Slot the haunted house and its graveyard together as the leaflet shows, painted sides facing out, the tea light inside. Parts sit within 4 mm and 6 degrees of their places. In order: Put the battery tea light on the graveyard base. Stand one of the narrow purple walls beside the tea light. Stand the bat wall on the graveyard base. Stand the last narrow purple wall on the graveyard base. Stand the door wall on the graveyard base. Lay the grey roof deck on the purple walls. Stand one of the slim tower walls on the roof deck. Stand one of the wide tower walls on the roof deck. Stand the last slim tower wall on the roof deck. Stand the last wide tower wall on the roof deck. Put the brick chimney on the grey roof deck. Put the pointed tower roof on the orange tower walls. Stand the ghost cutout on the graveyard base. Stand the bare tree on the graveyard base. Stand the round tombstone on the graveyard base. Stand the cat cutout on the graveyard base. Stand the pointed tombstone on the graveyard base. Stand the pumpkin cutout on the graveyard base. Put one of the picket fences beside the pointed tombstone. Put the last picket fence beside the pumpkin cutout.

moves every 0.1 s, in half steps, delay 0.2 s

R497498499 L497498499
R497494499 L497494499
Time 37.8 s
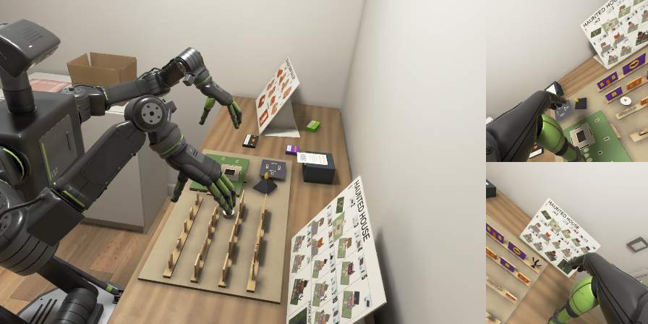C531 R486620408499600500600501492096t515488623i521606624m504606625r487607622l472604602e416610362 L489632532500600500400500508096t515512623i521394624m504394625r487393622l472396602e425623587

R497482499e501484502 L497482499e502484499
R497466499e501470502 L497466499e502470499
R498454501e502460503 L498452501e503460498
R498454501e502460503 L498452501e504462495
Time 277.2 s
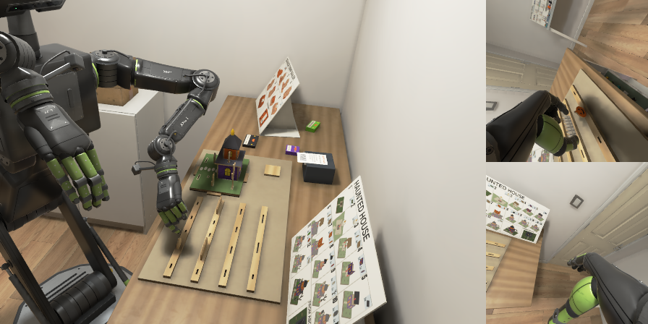C531 R436592378500600501583501444096t515488623i521606624m504606625r487607622l472604602e352581373 L465679452550586493516500599028t515483624i515423626m506457574r490460566l479461559e474610544

L498534497
L499520503
hold
L499502503
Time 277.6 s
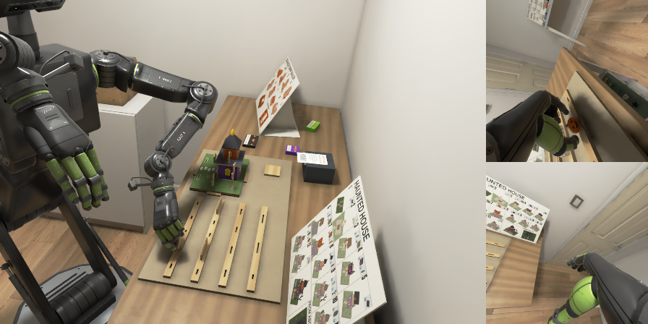C531 R436592378500600501583501444096t515488623i521606624m504606625r487607622l472604602e352581373 L465688449550586493515499599028t515483624i515423626m506457574r490460566l479461559e473616541

hold
hold
hold
hold
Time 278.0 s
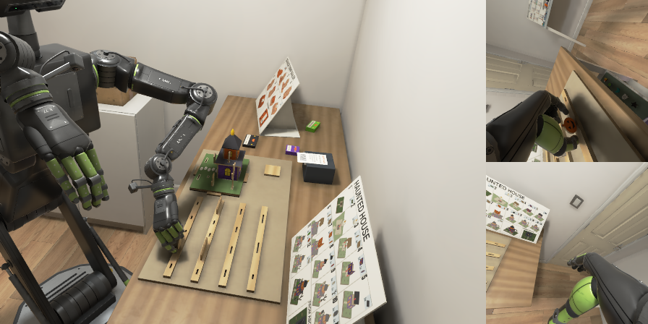C531 R436592378500600501583501444096t515488623i521606624m504606625r487607622l472604602e352581373 L465688449550586492515500599028t515483624i515423626m506457574r490460566l479461559e472617541

L500498504
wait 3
Lt501494500i500505500
hold
Lt500495500i500505500
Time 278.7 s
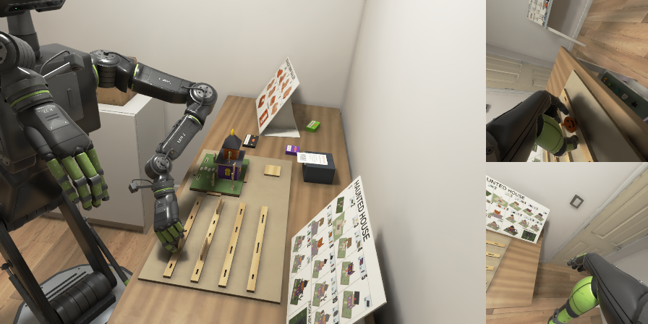C531 R436592378500600501583501444096t515488623i521606624m504606625r487607622l472604602e352581373 L465688449550586492515500599026t515482624i515424626m506457574r490460566l479461559e472616542

Lt500496500i500506500
Lt500496500i500506500
Li500506500
Lt500498499i500503499
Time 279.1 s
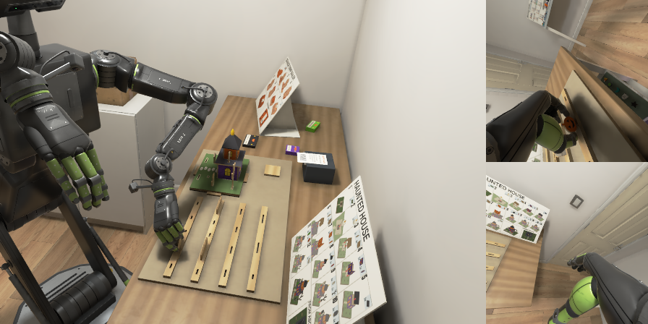C531 R436592378500600501583501444096t515488623i521606624m504606625r487607622l472604602e352581373 L465688449550586492515500599017t515476625i515431626m507457574r490460566l479461559e472616542

Lt500497499i500505498m500500497r500500498l500500498
Lr500500497
Lt500494499i501506499m500500497l500500497
L499490503m500500497r500500497l500499498
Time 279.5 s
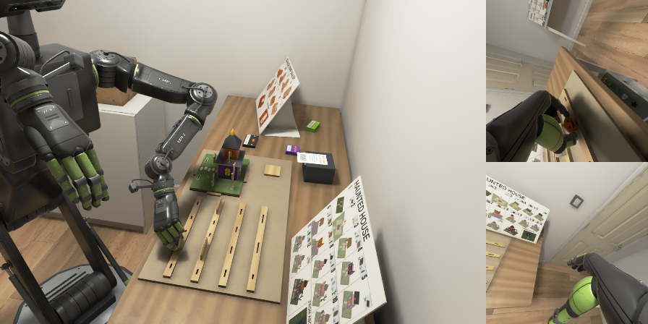C531 R436592378500600501583501444096t515488623i521606624m504606625r487607622l472604602e352581373 L465688449550586492515500599017t515477624i515432625m507457572r490460564l479461558e472616542

L499472503e506476499
L502460515
L505460544
L509468574m500500499r500499499l501500499
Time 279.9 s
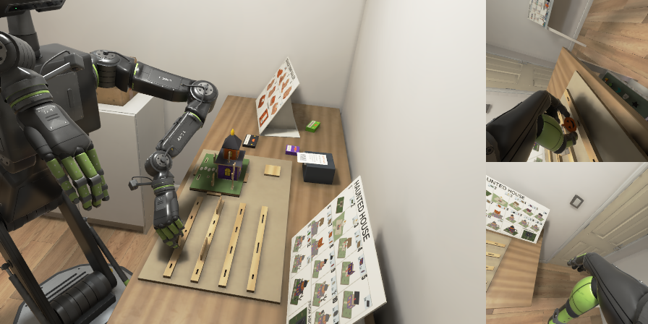C531 R436592378500600501583501444096t515488623i521606624m504606625r487607622l472604602e352581373 L466683451550586492515500599017t515476624i515432625m507457569r490460562l478460556e473612543

L512478595
L515488607
L513492608e469474609
L514494606e460470610
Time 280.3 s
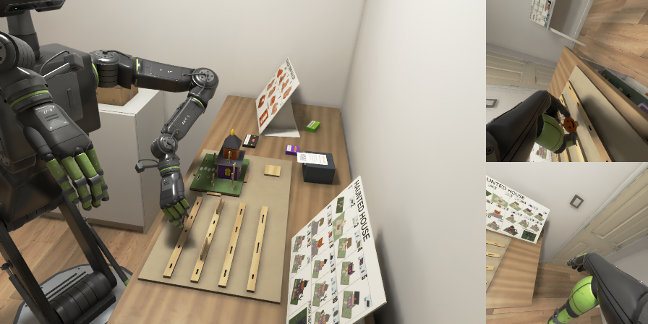C531 R436592378500600501583501444096t515488623i521606624m504606625r487607622l472604602e352581373 L468679469550586492515500599017t515476624i515432625m507457569r490459561l479460555e471608564

L514496606e448474605
L514498606
L512500607
L515500607
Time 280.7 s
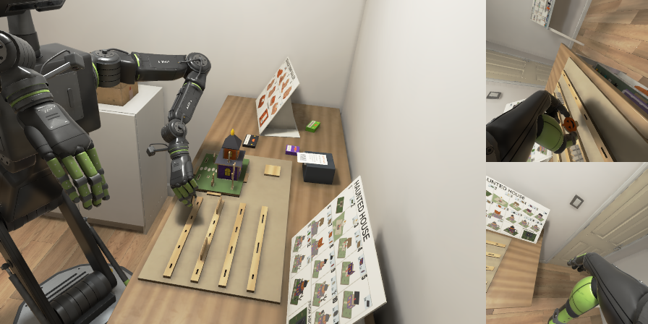C531 R436592378500600501583501444096t515488623i521606624m504606625r487607622l472604602e352581373 L472678492550586492516500599017t515476624i515432625m507457569r490459561l479460555e460602587

L514500606500498500500
L513502604
L513502604501500502500
L512502591
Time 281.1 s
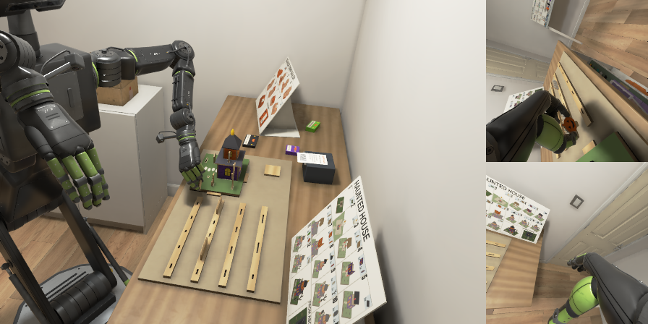C531 R436592378500600501583501444096t515488623i521606624m504606625r487607622l472604602e352581373 L475679515550586492515500599017t515476624i515432625m507457569r490459561l479460555e441598606

L510502568
L506502550
L505502544e484474507
L506504541502498499500
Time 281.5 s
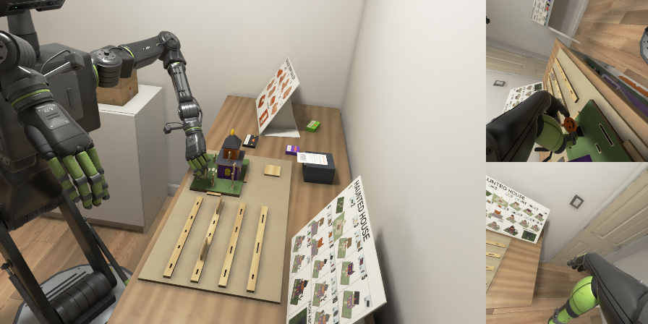C531 R436592378500600500583501444096t515488623i521606624m504606625r487607622l472604602e352581373 L477680531549587492515500599017t515476624i515432625m507457569r490459561l479460555e431592611

L505504539
L504506537e477508509
L503510528e480514510
L499518514e495516503
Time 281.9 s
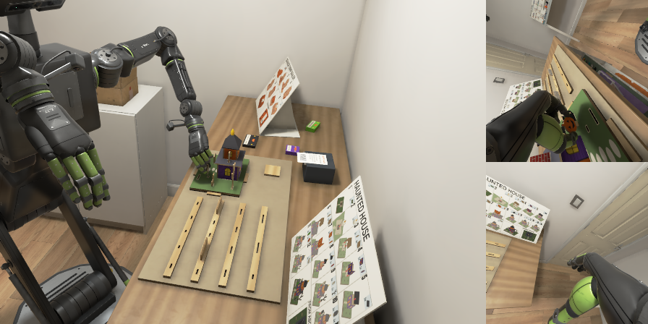C531 R436592378500600500583501444096t515488623i521606624m504606625r487607622l472604602e352581373 L479681540550587493514499599017t515476624i515432625m507457569r490459561l479460555e427590613

L498516504
L497508499
hold
hold
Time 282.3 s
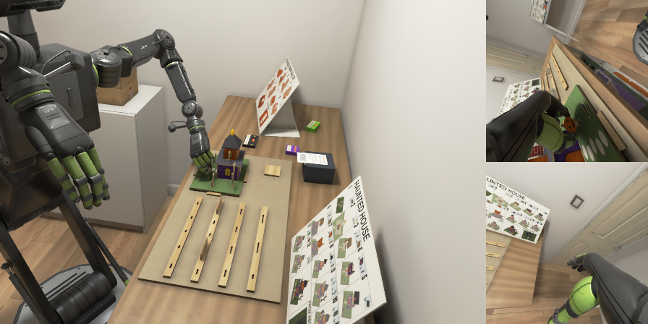C531 R436592378499600500583501444096t515488623i521606624m504606625r487607622l472604602e352581373 L479684541549587493515500599017t515476624i515432625m507457569r490459561l479460555e426593614

hold
hold
hold
L496496498
hold
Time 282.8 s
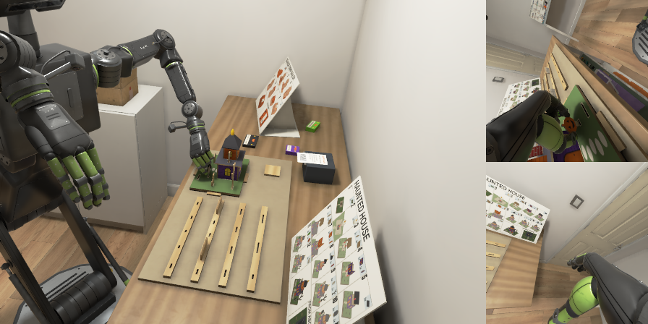C531 R436592378500600500583501444096t515488623i521606624m504606625r487607622l472604602e352581373 L479684541549587493515500599017t515476624i515432625m507457569r490459561l479460555e426593614

hold
hold
L497500499498500497500
L496502498
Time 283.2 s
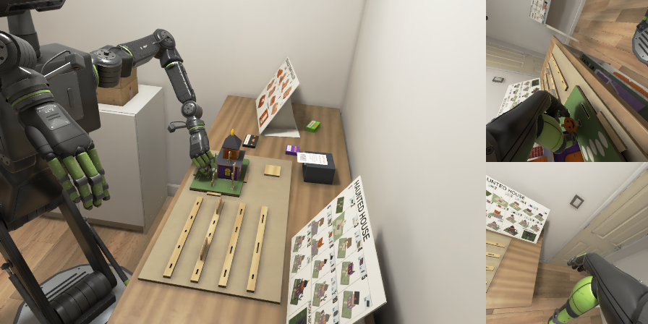C531 R436592378500600500583501444096t515488623i521606624m504606625r487607622l472604602e352581373 L479684541549587493515500599017t515476624i515432625m507457569r490459561l479460555e426592614

L496502498500500496500
L497504499
L497504499500500500500
L497502499
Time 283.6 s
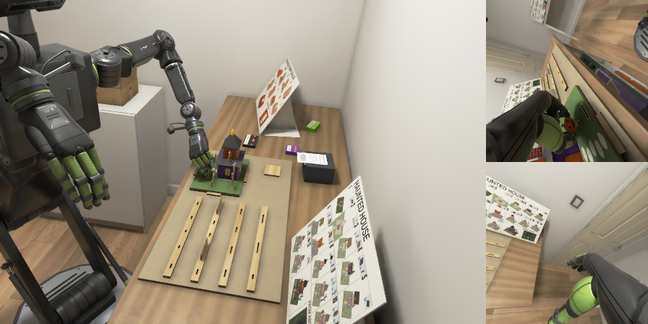C531 R436592378500600500583501444096t515488623i521606624m504606625r487607622l472604602e352581373 L478685541552585492515500599017t515476624i515432625m507457569r490459561l479460555e426593614

L497502499
L498504501
hold
hold
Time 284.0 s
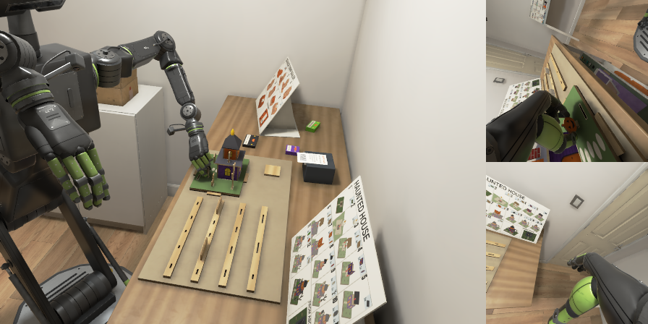C531 R436592378500600500583501444096t515488623i521606624m504606625r487607622l472604602e352581373 L478686541551585492515500599017t515476624i515432625m507457569r490459561l479460555e426594614

L497498499
hold
Lt501495499i500505499
L497502499
L497504499
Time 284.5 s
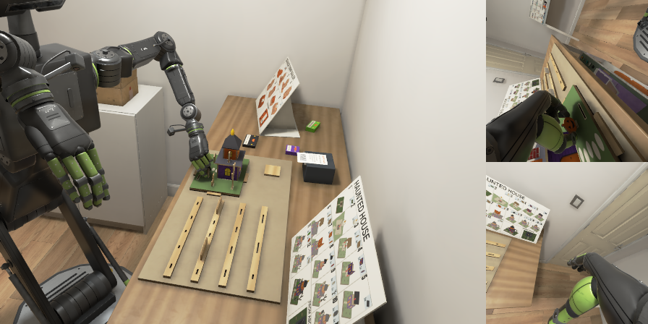C531 R436592378500600500583501444096t515488623i521606624m504606625r487607622l472604602e352581373 L479687541551585492515500599017t515476624i515432625m507457569r490459561l479460555e426595614

L498504501
L498502501
hold
hold
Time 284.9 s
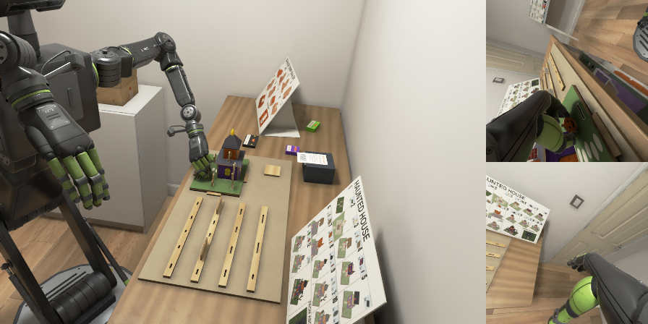C531 R436592378500600500583501444096t515488623i521606624m504606625r487607622l472604602e352581373 L479688541551585492515500599017t515476624i515432625m507457569r490459561l479460555e427596614

Lt500496500i500504500
Lt500499500i500501500
Lt500501500i500499500
Lt500503500i500497500
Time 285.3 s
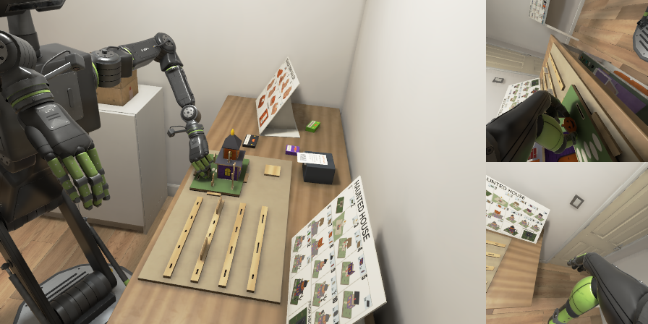C531 R436592378500600500583501444096t515488623i521606624m504606625r487607622l472604602e352581373 L479688541551585492515500599017t515476624i515431626m507457568r490459561l479460555e427596614

Lt500505500i500495500
Lt500507500i500493500m500500502r500500502l500500502
L497498499t500504500m500500504
Lm500500505
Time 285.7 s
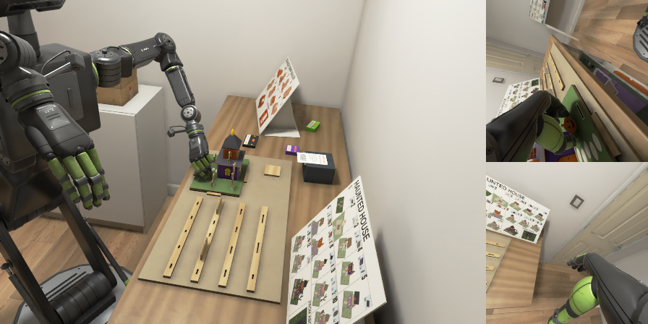C531 R436592378500600500583501444096t515488623i521606624m504606625r487607622l472604602e352581373 L479688541551585492515500599026t515482624i515425626m507457569r490459562l479460556e427596614

Lr500500502l500500502
Lr500500502
Lr500500502
Lr500500502l500500501
Ll500501501
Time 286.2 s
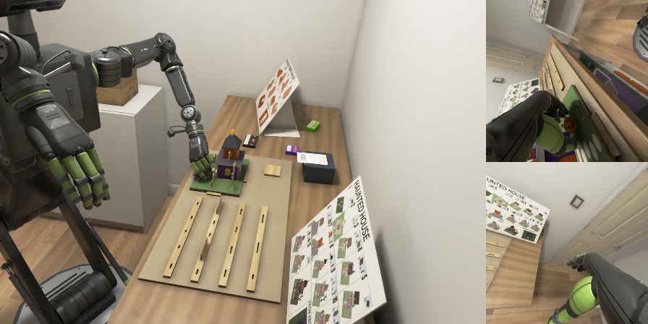C531 R436592378500600500583501444096t515488623i521606624m504606625r487607622l472604602e352581373 L479688541551585492515500599028t515483624i515423626m507457574r490459565l478460558e427596614

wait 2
L497480499t500511500i500489500l501500501
L497460499t500518500i500482500
L499438498501500502500
L503422489501500506500
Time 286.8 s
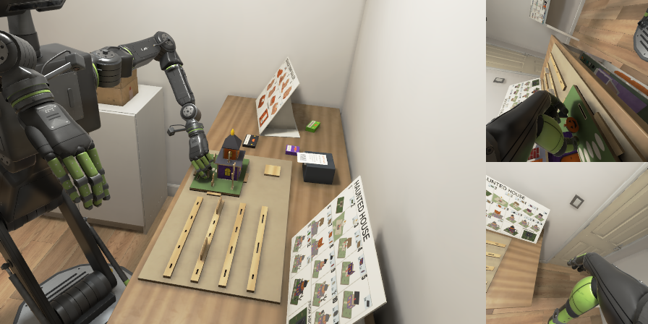C531 R436592378499600500583501444096t515488623i521606624m504606625r487607622l472604602e352581373 L478684541551585492514500599041t515491625i515413626m507457574r490459566l479461560e426593614

L512422462502500511500
L521434434502502515500
L527456412501502518500
L532474402501500518500
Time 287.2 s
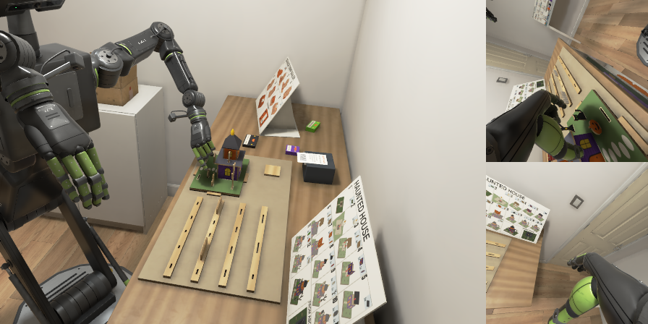C531 R436591378500600500583501444096t515488623i521606624m504606625r487607622l472604602e352581373 L481668531543590493516500599055t515501624i515405626m507457574r490459566l479461560e428586612

L532490397501498518500
L531500400501498518500
L529518404503500517500
L524536416503500517500
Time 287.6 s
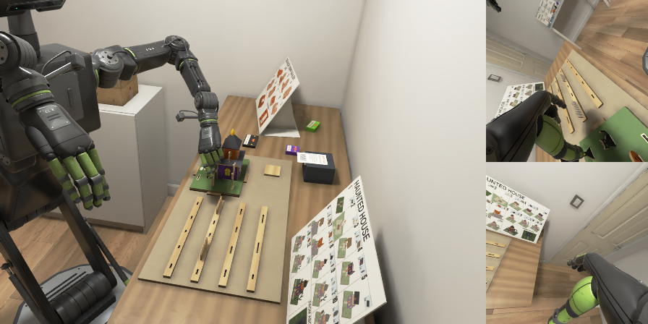C531 R436592378499600500583501444096t515488623i521606624m504606625r487607622l472604602e352581373 L488667512532595495515500599055t515501624i515405626m507457574r490459566l479461560e446599602

L517550434502500515500
L510560459501500513500e535538449
L505560481501500509500e522526463
L503552493500500504500
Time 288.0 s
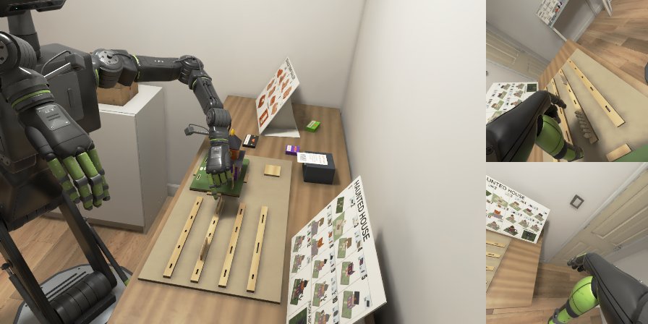C531 R436592378500600500583501444096t515488623i521606624m504606625r487607622l472604602e352581373 L491678497520598497515500599055t515501624i515405626m507457574r490459566l479461560e458610588

L498538501
L497526502
L498514501
hold
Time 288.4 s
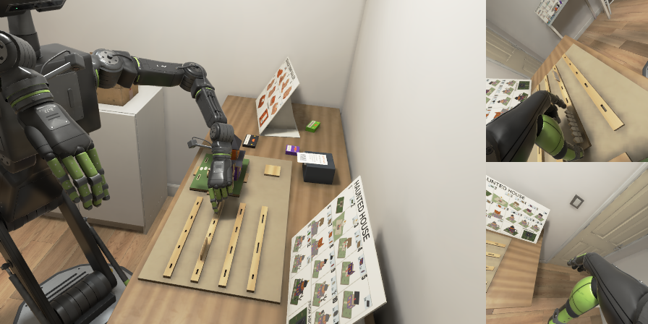C531 R436591378500600500583501444096t515488623i521606624m504606625r487607622l472604602e352581373 L492687497517598497515500599055t515501624i515405626m507457574r490459566l479461560e459613585

L497498499
hold
Lt500495500i500503500
hold
Lt500495500
Lt500495500i500503500
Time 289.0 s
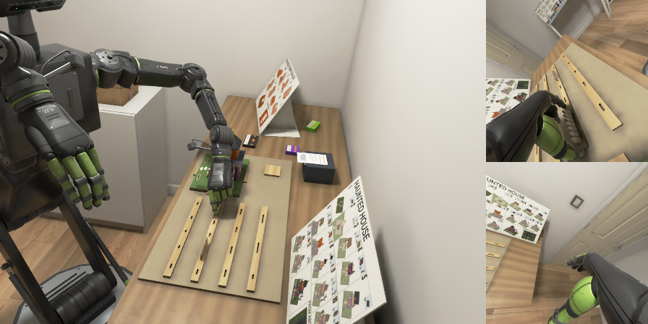C531 R436592378500600500583501444096t515488623i521606624m504606625r487607622l472604602e352581373 L492688496518598497515500599052t515499624i515407626m507457574r490459566l479461560e459614585

Lt500495500
Lt500495500i500503500
Lt500501500i500503499
Lt500501500
Lt500497500i500501500l500500499
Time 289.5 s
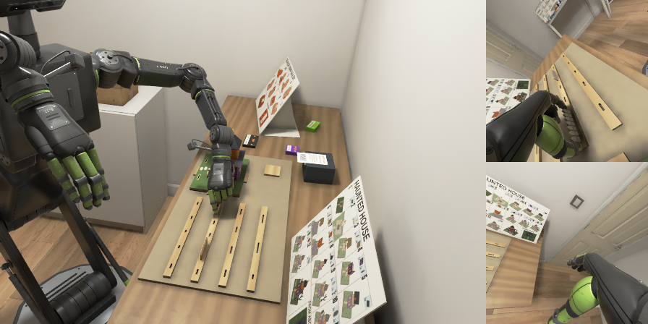C531 R436592378500600500583501444096t515488623i521606624m504606625r487607622l472604602e352581373 L492688497518598497515500599045t515494624i515411626m507457574r490459566l479461560e459614585

Lt500493500i500501501m500500498r500500498l500500498
Lt500491500i500503501m500500497r500500497l500500497
Lt500493500m500500497
L497494499i501504500m500500497r500500497l500500498
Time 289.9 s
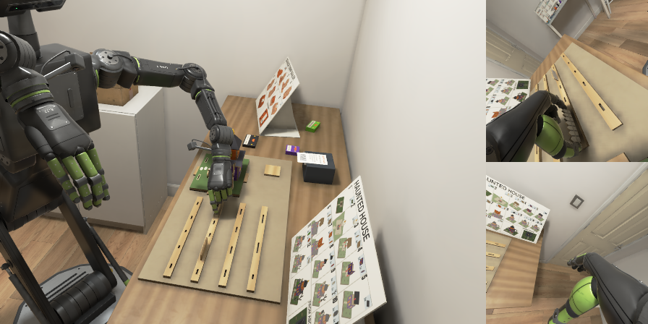C531 R436592378500600500583501444096t515488623i521606624m504606625r487607622l472604602e352581373 L492688497518598497515500599044t515493624i515411626m507457572r490459564l479461558e459614585

L497480499l500499498
L497462499m500500498r500499498
L498438504i500504500
L497422514
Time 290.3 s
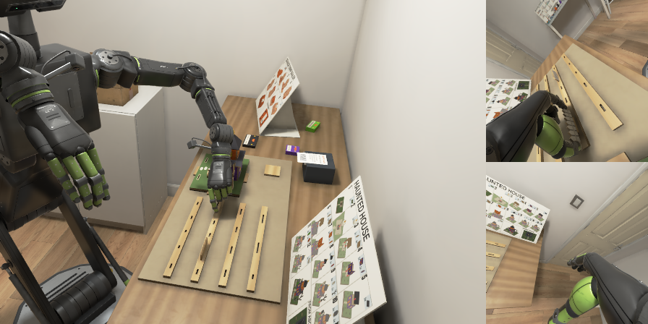C531 R436592378500600500583501444096t515488623i521606624m504606625r487607622l472604602e352581373 L492684496518598497515500599043t515492624i515411625m507457569r490459561l478460555e459612586

L491416531
L486418550
L482430571
L479446587
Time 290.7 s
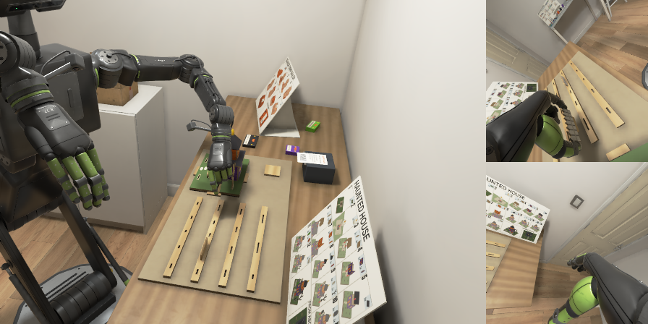C531 R436592378500600501583501444096t515488623i521606624m504606625r487607622l472604602e352581373 L490665505518598497515500599043t515492624i515411625m507457568r490459561l478460555e454605593

L477462595
L476476600
L476486600t502495500
L476494600
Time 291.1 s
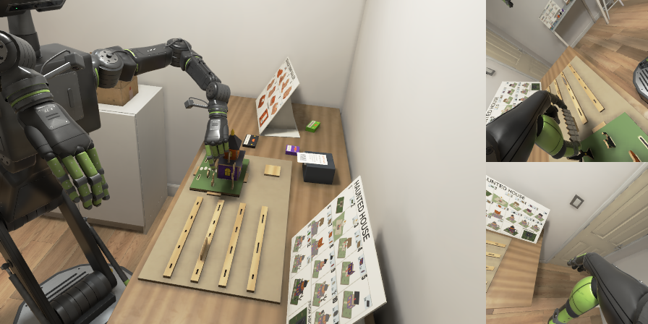C531 R436591378500600500583501444096t515488623i521606624m504606625r487607622l472604602e352581373 L486658523518598497515500599043t515492624i515411625m507457568r490459561l478460555e440594606

L474500601e429466533
L475506603
L476512600t499495500
L476520600
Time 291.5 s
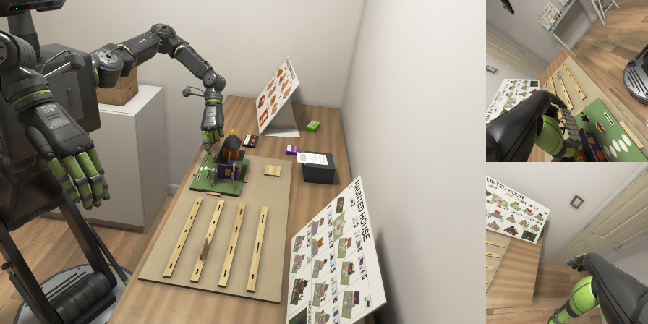C531 R436592378500600501583501444096t515488623i521606624m504606625r487607622l472604602e352581373 L481659545518598497515500599043t516492624i515411625m507457568r490459561l478460555e425585614

L476534593501500502500
L479548582
L485560560
L489564537
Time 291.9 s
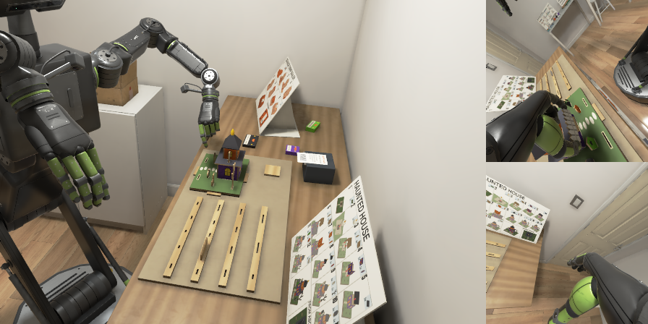C531 R436591378500600500583501444096t515488623i521606624m504606625r487607622l472604602e352581373 L476668567517598497515501599043t515492624i515411625m507457568r490459561l478460555e415583616

L492562518
L496554505
L497538499
L497526499
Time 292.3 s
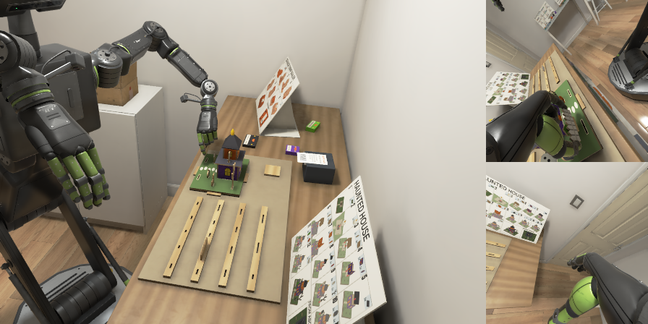C531 R436592379500600500583501444096t515488623i521606624m504606625r487607622l472604602e352581373 L476680570517599497515501599043t515492624i515411625m507457568r490459561l478460555e419587616

L497512499
hold
hold
hold
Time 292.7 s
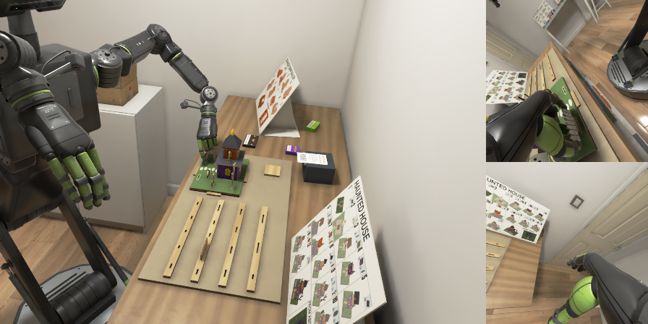C531 R436592378500600500583501444096t515488623i521606624m504606625r487607622l472604602e352581373 L476684570517599497515500599043t515492624i515411625m507457568r490459561l478460555e421588615

L498500501501498497500
L497504502500498496500
L496504500
L497502499
L497502499
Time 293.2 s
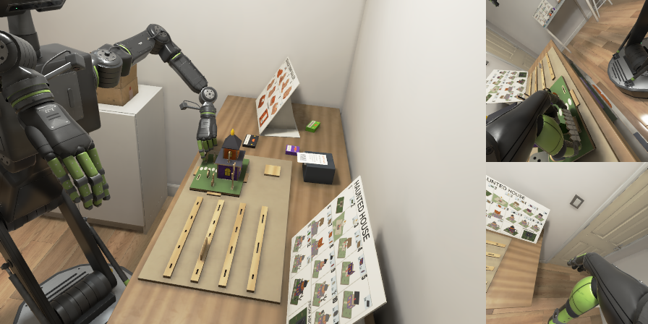C531 R436592378500600500583501444096t515488623i521606624m504606625r487607622l472604602e352581373 L476685571519598497514500599043t515492624i515411625m507457568r490459561l478460555e420589616

L497502499
L497504499
L497504499
hold
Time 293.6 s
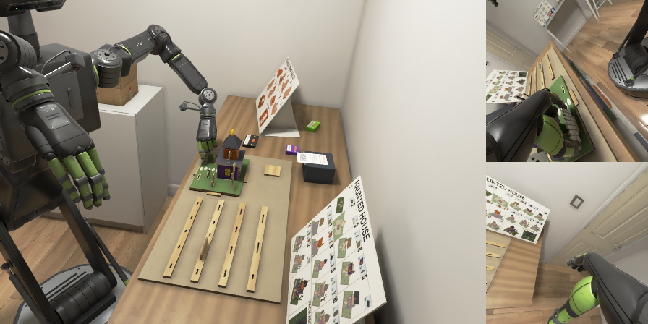C531 R436592378500600500583501444096t515488623i521606624m504606625r487607622l472604602e352581373 L475686571519598497515500599043t515492624i515411625m507457568r490459561l478460555e421589615

hold
hold
L497500499
L497504499
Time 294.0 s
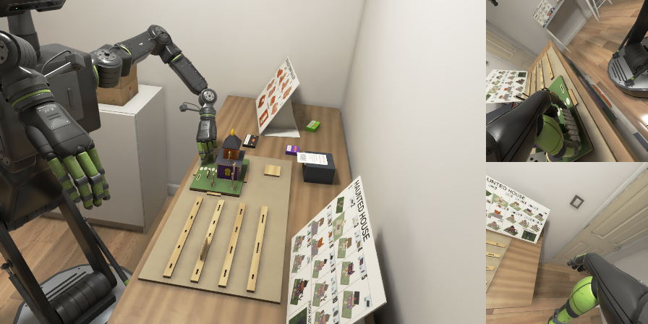C531 R436592378500600500583501444096t515488623i521606624m504606625r487607622l472604602e352581373 L475686571519598497514500599043t515492624i515411625m507457568r490459561l478460555e421589615

L498504501
L498502501
L497500499
hold
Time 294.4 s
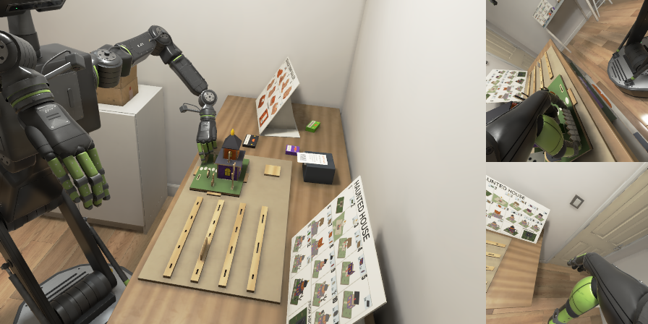C531 R436592378500600500583501444096t515488623i521606624m504606625r487607622l472604602e352581373 L476688571519598497514500599043t515492624i515410625m507457568r490459561l478460555e422590615

hold
Lt500498500i500502500
Lt500499500i500499500
Lt500502500i500498500
Lt500504500i500496500
Lt500510500i500494500m500500502r500500501l500500501
Lt500508500i500496500m500500503r500500502l500500502
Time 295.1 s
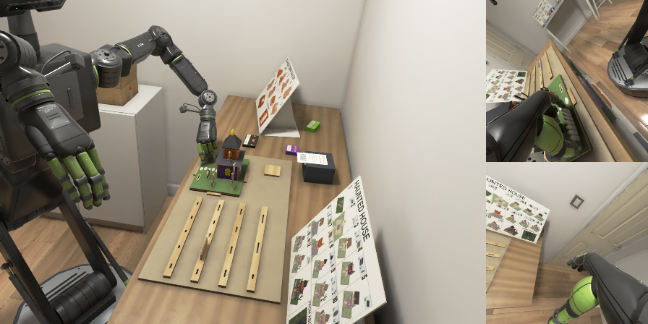C531 R436592378500600500583501444096t515488623i521606624m504606625r487607622l472604602e352581373 L476688571519598497514500599046t515493624i515408625m507457568r490459561l478460555e422590615

Li500499500m500500504
Lm500500504r500500502l500500502
Lr500500502
hold
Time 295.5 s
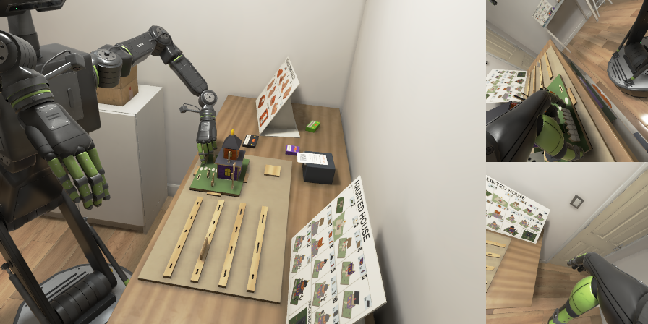C531 R436592378500600500583501444096t515488623i521606624m504606625r487607622l472604602e352581373 L476688571519598497514500599055t515501624i515405625m507457572r490459563l478460557e422590615

Lr500500502l500501501
Lr500501501
hold
L497488499r500501501l501500501
L497472499l501500501
L498454489
